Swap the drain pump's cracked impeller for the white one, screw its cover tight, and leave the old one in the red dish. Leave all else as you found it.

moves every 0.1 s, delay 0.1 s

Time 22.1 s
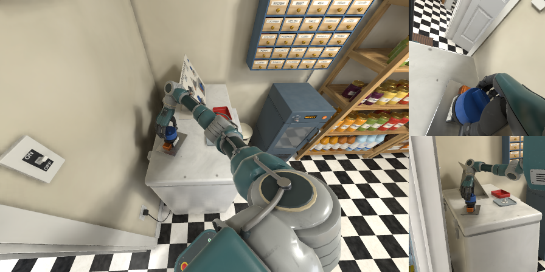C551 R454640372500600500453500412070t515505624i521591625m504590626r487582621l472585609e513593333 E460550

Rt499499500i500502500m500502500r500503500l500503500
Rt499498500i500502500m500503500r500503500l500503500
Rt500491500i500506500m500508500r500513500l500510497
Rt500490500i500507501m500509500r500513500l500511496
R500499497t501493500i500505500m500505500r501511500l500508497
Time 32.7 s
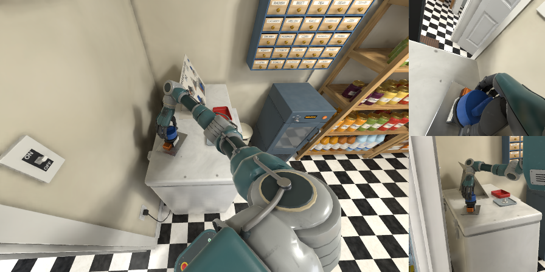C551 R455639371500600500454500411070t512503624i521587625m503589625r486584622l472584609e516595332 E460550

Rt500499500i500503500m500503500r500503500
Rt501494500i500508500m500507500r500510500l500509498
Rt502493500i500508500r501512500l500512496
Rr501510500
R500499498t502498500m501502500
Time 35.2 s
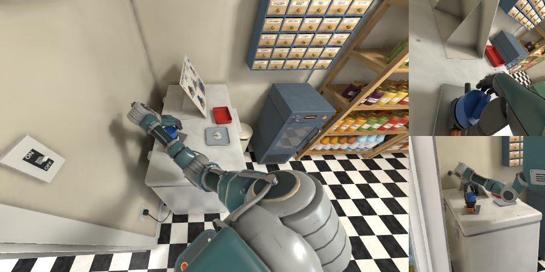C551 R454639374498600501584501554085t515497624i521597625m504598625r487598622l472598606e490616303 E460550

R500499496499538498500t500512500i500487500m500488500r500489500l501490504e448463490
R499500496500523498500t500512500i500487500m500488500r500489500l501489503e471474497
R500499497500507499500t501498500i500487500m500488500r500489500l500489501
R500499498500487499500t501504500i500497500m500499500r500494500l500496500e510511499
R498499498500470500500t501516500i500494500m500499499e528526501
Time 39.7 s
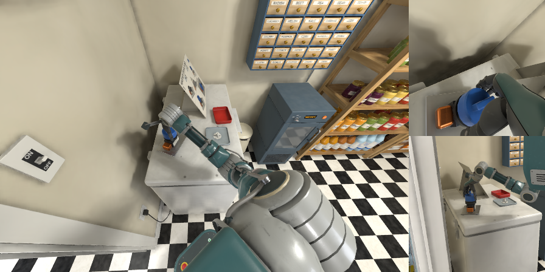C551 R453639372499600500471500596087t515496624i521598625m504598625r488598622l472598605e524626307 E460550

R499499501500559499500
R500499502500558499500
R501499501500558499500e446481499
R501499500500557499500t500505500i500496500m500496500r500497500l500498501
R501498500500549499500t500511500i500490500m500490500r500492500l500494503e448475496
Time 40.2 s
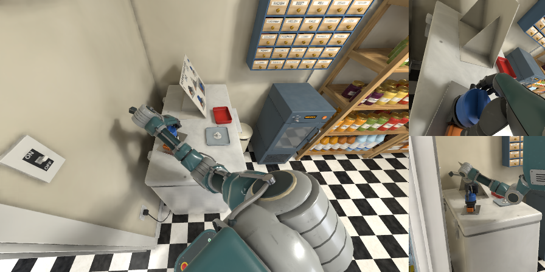C551 R454639373499600500566501575085t515496624i521597625m504597625r488598622l472598606e498620304 E460550

R500498499500537498500t500514500i500487500m500487500r500488500l500491504e451477489
R499499497500521498500t500513500i500488500m500488500r500488500l500490503
R499499497500504499500t501500500i500488500r500488500l500489501
R500499498500485499500t501506500i500496500m500498500r500496500l500495500e513508502
R498499497500469499500t501517500i500493500m500496500
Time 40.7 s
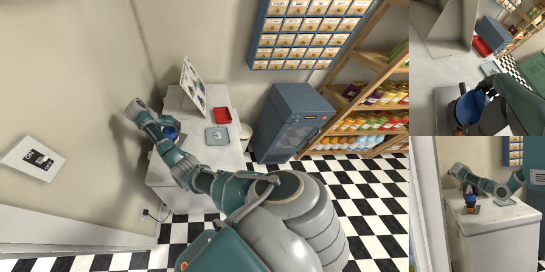C551 R454639373500600501586500550069t515503624i521586625m504587625r488582622l473583610e486615301 E460550

R497499495499454499500t501528499i499490500m500496500l500502499e538524499
R497499495499445500500t500527498i499488500m500494499e547525499
R499499495500440500500i499485500m500491499r500496500e557520507
R499500495500439500500e562512514
R500500495500439499500t499523498i500484499m501490499e560504517
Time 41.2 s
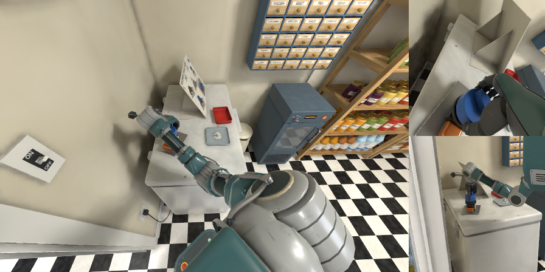C551 R453639372500600501517499598066t516507624i521589626m504589625r487584622l473584609e506625302 E460550

R500500494499439499500e554497517
R501501494499439500500
R501501494499439500500
R502500494499439500500
R503500495498439500500e516477526
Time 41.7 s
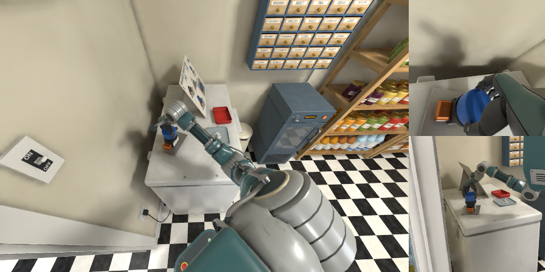C551 R453639371501600502422500563066t513507624i521588625m504590625r487584622l473584609e532623310 E460550

R503499496498440500500e501475527
R503498496498440499500e487472528
R503498497498439499500t504524498e475469528
R503498498498441499500
R503498498498449500500
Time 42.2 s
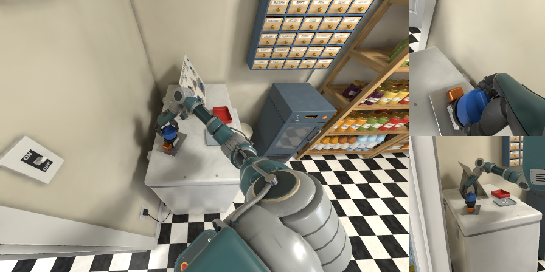C551 R454638370500600501411501454066t513506624i521587625m504589625r487583622l473584609e528607326 E460550

R503496498499461499500
R502491498499478499500
R501486497
R501483498
R500484499
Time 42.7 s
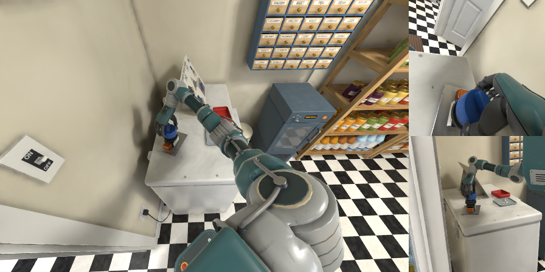C551 R455635370500600500434500425067t515505625i522587625m504588625r487582622l473584609e521600331 E460550

R500490499
hold
R500499498
hold
R500497498
R501492498i498487500r501496499
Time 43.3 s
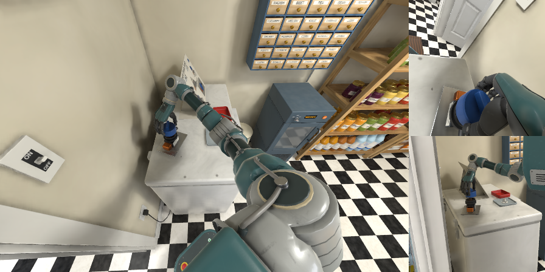C551 R455631370501600500433500426067t515505625i522587625m504588625r487582622l473584609e520598332 E460550

R505487496502501501500
R518488489505503503500e534506499
R532495481506506505500e557514493
R544505475506507505500
R547515473505508504500
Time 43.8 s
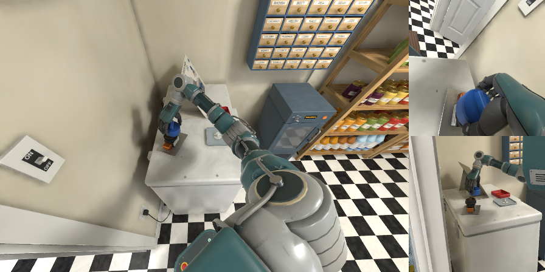C551 R464628366496600507429502430067t515505625i521587626m504588625r488582621l473584609e533601331 E460550

R542527475500507501500
R537536479496507499500
R533541482493506497500t499526497
R529542485493505496500
R519540490495503497500
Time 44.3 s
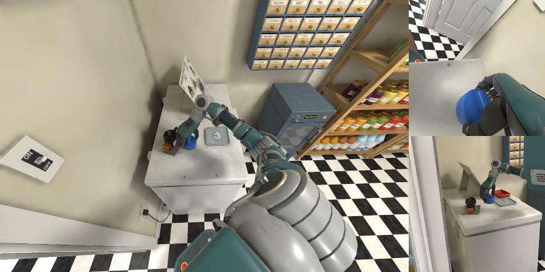C551 R483644356497600505421501439067t515505625i521587626m504588625r488582621l473584609e559609319 E460550

R509536494497502499500
R502526497
R501517498t500518499i500490500m500494499r500498500
R500507499t500505500i500497500m500498500r500499500
Rt500499500i500501500m500501500r500501500l500501500
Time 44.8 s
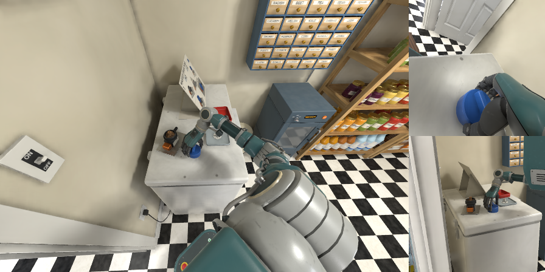C551 R487658354499600501419499441067t514505624i521587626m504588625r487582621l473584609e562612314 E460550

Rt500499500i500502500m500502500r500501500l500502500
Rt500499500i500502500m500502500r500502500l500503500
Rt500498500i500502500m500503500r500503500
Rt500494500i500506500m500506500r500509500l500507499
Rt500492500i500508500m500508500r500513500l500512496
Rr500512500
hold
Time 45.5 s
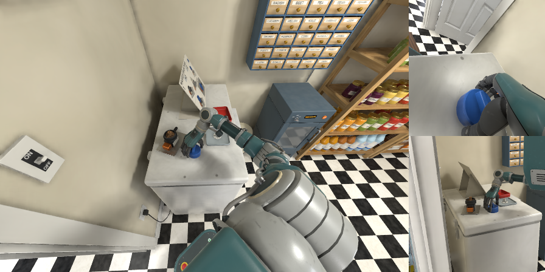C551 R487658354499600501420500441082t514498624i521595626m504595625r487592622l472594608e562613314 E460550

Rt501500500i500501500
hold
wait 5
R501493499
R500485499t500501500r500499500l499500500
R499474500501502501500t500506501i500498500m500499500
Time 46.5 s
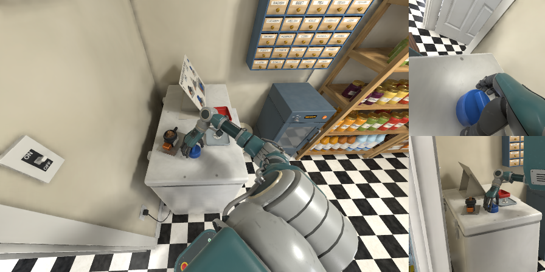C551 R487657354499600501420500441087t515496624i521598626m504598625r487598622l473597606e562612314 E460550

R496466500503507503500t500503500m500498500r500498500l500498501
R490463502505516506500t500505500i500496500m500495500r500495500l500497501
R484466503508525510500t500505500i500494500m500493500r500492500l500495502e514504486
R479466505510531513500t500510500i500489500m500488500r500488500e513510480
R477466505510534514500t500502500i500499500m500499500r500496500l500498501e509514478
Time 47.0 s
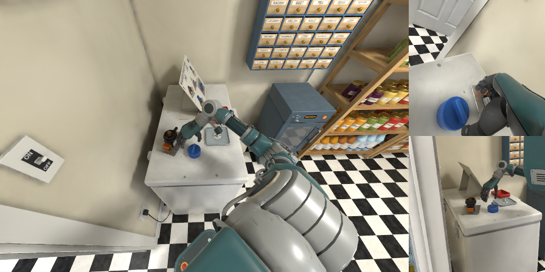C551 R482641356490599511407495463074t515502625i521592626m504592625r487591622l472592608e567611312 E460550

R476468507509536515500t500510500i500497500m500498500r500497500l500497501e500519478
R474473507507536515500t500501500i500498500m500497500r500497500l500495501e488525477
R473480508503537515500t500507500i500490500m500489500r500490500l500489500e475531475
R473487509500537515500t500509500i500489500m500488500r500488500l500489500e462535473
R474493509497535515500t500510500i500489500m500488500r500490500l500491499e452535471
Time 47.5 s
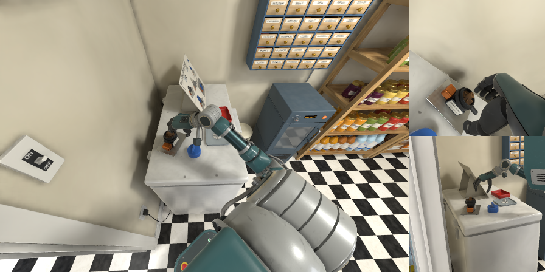C551 R469627361480593531407472523057t515511625i521583626m504583625r487581622l473582610e564622301 E460550

R475497508495533514500t500509500i500495500m500495500l500496500
R479499507495528512500t500503500i500494500m500495500r500497500l500497500
R483500505496522510500t500503500m500497500r500498500l500498500
R488501503498515506500t500504499i500496499
R492500501499510504500t500502500i500498500r500499500
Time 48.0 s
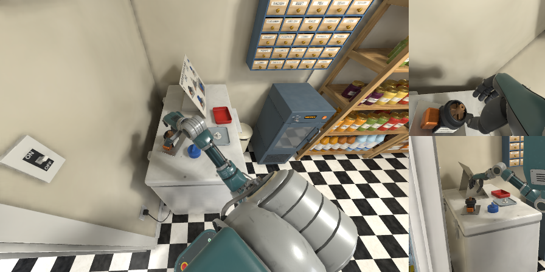C551 R459626366476591534437458565036t515521625i521572626m504572625r487573622l472575609e540635288 E460550

Rm500499500
hold
hold
hold
R499501500498500499500
R498503501496500497500l500499500
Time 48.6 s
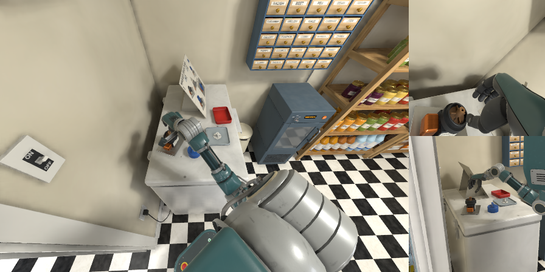C551 R458626366476590535442458569033t515522625i521571626m504571625r487572622l472574609e535637286 E460550

R496506504492500494500
R494509506488500492500r500499500
R493509509485501490500
R492511509484501489500t500501500i500499500m500499500
R492511509484500489500
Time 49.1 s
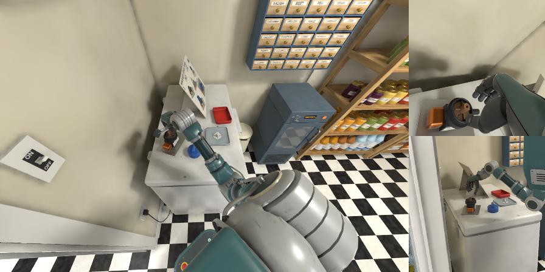C551 R456631370490598514438482577033t515522625i521571626m504571625r487571622l472573609e526632297 E460550

R493513507486500490500m500499500r500499500l500499500
R496514505491500493500m500499500
R498516501t500501500i500499500r500499500l500499500
R500515499499500499500l500499500
R500512498
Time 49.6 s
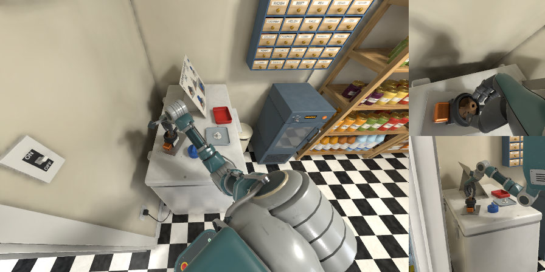C551 R454638372500600500437500578031t516523625i521570626m504570625r487570622l472573609e521628302 E460550

R500506498
hold
hold
Rt499504500i500496500m500497500r500497500l500497500
Rt499507500i500494500m500495500r500495500l500495500
Ri500494500m500495500r500495500l500495500
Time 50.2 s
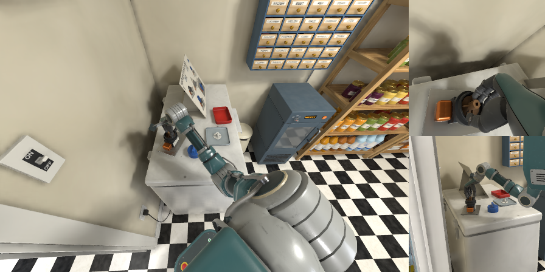C551 R454641372500600500437500578029t515525625i521568626m504569625r487570622l472571609e522629301 E460550

Rt500506500i500494500m500495500r500495500l500495500
Rt500506500m500495500r500495500l500495500
Rt500506499i500499499m500495500r500495500l500495500
Rt500506499m500495500r500495500l500495500
Rt500502499i500496499m500499499r500494500l500494500
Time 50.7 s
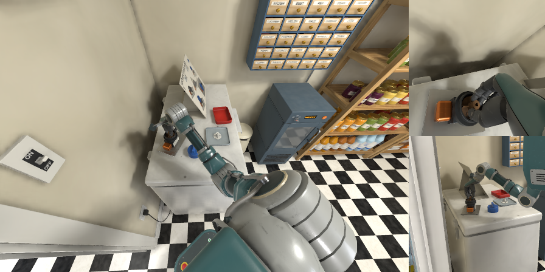C551 R454641372500600500437500578012t515534625i521563626m504561626r487561622l472562609e522629301 E460550

Rt500505499i500493499m500499499r500495500
Rt501507498i500492499m500498499
R500499499t501506498i499494498
R500496499m500497499
R500491499t500506498
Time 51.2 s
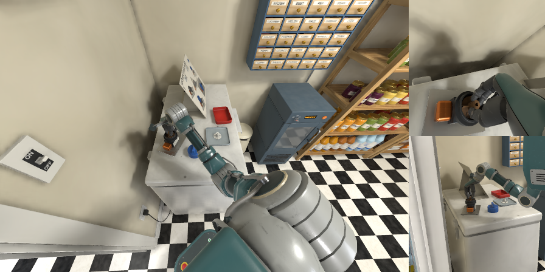C551 R454641372500600500437500578011t515535624i522562626m504561626r487555622l472557609e522629301 E460550

R500484498i500495499
R500479498
R500474499
R500472499
R500476499
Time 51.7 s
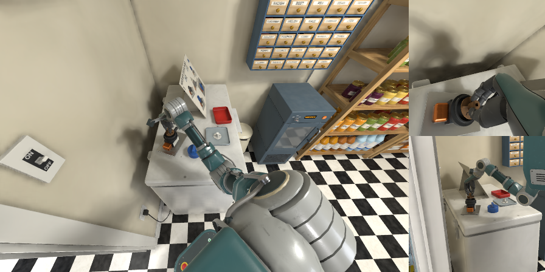C551 R454631372500600500437500578011t515535624i521561626m504561625r487555622l472557609e519626306 E460550

R500484498
R500492498
hold
R500499499
hold
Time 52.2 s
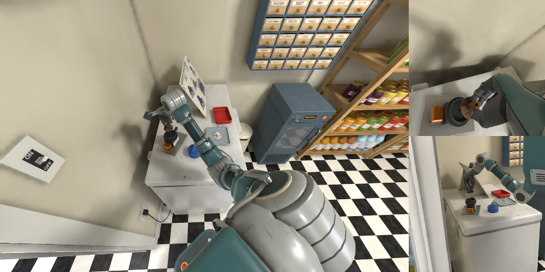C551 R454626372500600500437500578011t515535624i521561626m504561625r487555622l472557609e518625307 E460550

hold
R504500501502501501500
R509501504504502502500
R517503510508504504500
R524504515512505506500
R534506521516507508500
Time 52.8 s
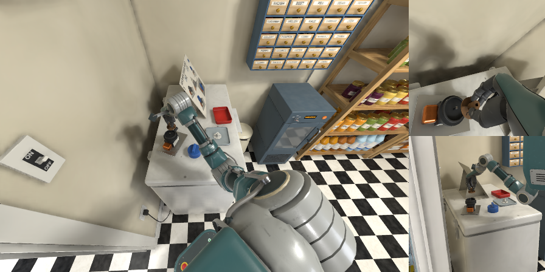C551 R459627375496600508440492580011t515535624i521561626m504561625r487555622l472557609e522627306 E460550

R540507526518509510500
R544507529518510509500
R544506530515510507500t501507498i499494498e525509480
R543504531512509505500t501508498e518505488
R541503530508509504500e514501495
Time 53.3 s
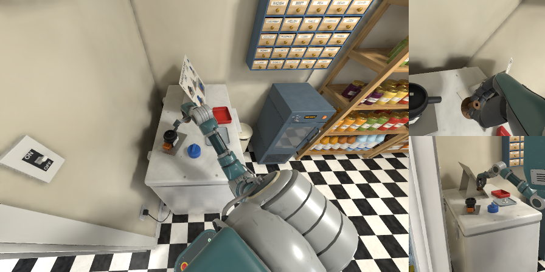C551 R479630391486592536456462581011t515535624i521561626m504561625r487555622l472557609e538633295 E460550

R536502526505509502500t501507498
R530500522503507501500i500495499
R528500521501507500500t501506499
R531501524500508500500
R536503528497509500500
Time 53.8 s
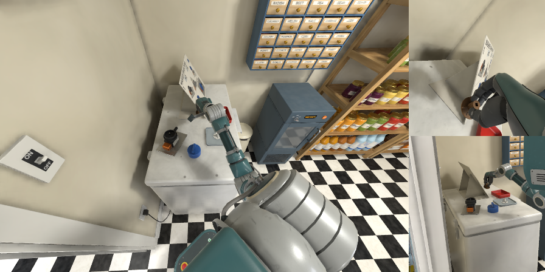C551 R497630404489589543469456584011t515535625i521561626m504561625r487555622l472557609e543632295 E460550

R541505532494509499500
R543508534489509499500t501507498
R543512534485509499500t501508497
R541515534481509500500t501509497i499494498
R539517533480509500500
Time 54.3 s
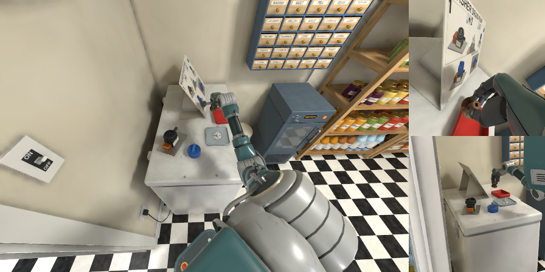C551 R518636421496596528482472594011t515535624i521561626m504561625r487555622l472557609e545624307 E460550

R533519527482508499500
R525520520486506499500m501497498
R514518510492503499500
R506514503
R501508498
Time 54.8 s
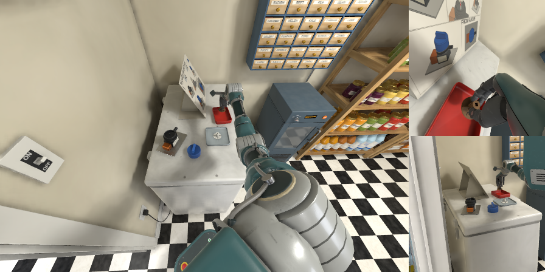C551 R531647431497600503492497600010t515535624i521561626m504561625r487555622l472557609e543609323 E460550

Rt501506499i500495499m500498500
hold
Rt501506498
Rm500498499
hold
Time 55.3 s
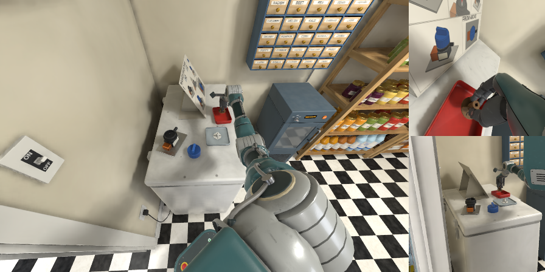C551 R531648431498600504492496600011t515535624i521561626m504561625r487555622l472557609e543610323 E460550

hold
hold
hold
R500503497500500501500
R500508496500500502500
R500516495500500503500
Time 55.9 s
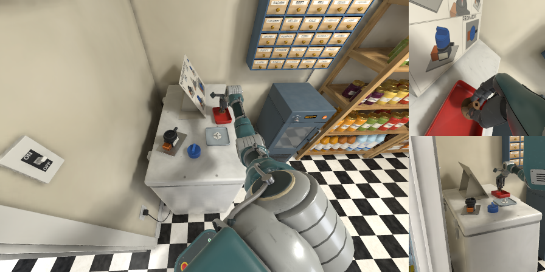C551 R531649431497600503492496600011t515535624i521561626m504561625r487555622l472557609e543610323 E460550

R500520495500500504500
R500519496
R500512497t500505499i500496499
R500505498t500502500i500499500m500499500
Rt500499500i500501500m500501500r500501500
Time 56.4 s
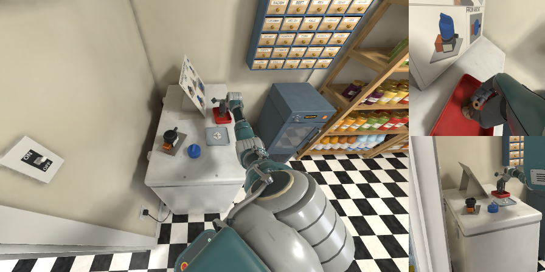C551 R531657430493600503492496600011t515534625i521561626m504561625r487555622l472557609e543612321 E460550

Rt500499500i500502500m500502500r500502500l500502500
Rt500498500i500502500m500502500r500503500l500503500
Rt500497500i500503500m500503500r500503500l500504500
Rt500494500i500506500m500506500r500507500l500507500
Rt500491500i500508499m500508500r500511500l501510500
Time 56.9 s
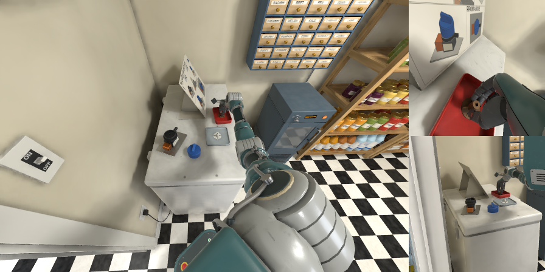C551 R531657430493600503492496600017t515531625i521564626m504564625r487558622l472561609e543612321 E460550

Ri500506499m500506500r500512500l500509500
Rl500508500
Ri499500500
Rr500501500
Ri500499500
